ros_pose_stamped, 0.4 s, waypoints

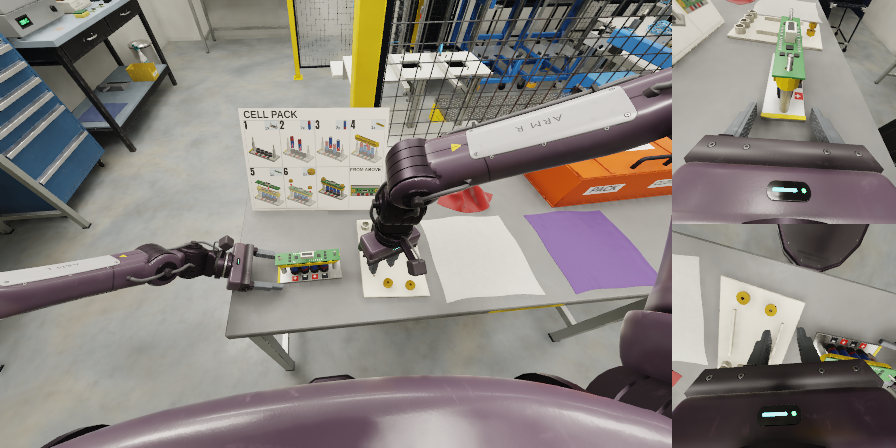R 390 -138 110, 0 0 -100, -31 95 0, 36. L 445 115 17, 1 -89 -45, -100 -1 0, 77. Base. Head -6 53. Camera 130 -6 624, 60 -6 -80, -10 -100 0
right_pose: {position: {x: 0.3904, y: -0.1379, z: 0.1098}, orientation: {x: -0.157, y: 0.988, z: 0.001, w: 0.000}}
right_gripper: {position: 0.0360}
left_pose: {position: {x: 0.4451, y: 0.1152, z: 0.0167}, orientation: {x: 0.605, y: -0.600, z: 0.371, w: 0.368}}
left_gripper: {position: 0.0770}
base: {forward: 0.0000, left: 0.0000, turn_left: 0.000}
head: {pan: -0.099, tilt: 0.919}

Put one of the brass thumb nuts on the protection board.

right_pose: {position: {x: 0.3841, y: -0.1593, z: 0.0936}, orientation: {x: -0.293, y: 0.956, z: 0.001, w: -0.001}}
left_pose: {position: {x: 0.4450, y: 0.1152, z: 0.0169}, orientation: {x: 0.608, y: -0.599, z: 0.369, w: 0.367}}
left_gripper: {position: 0.0740}
base: {forward: 0.0001, left: 0.0001, turn_left: 0.000}
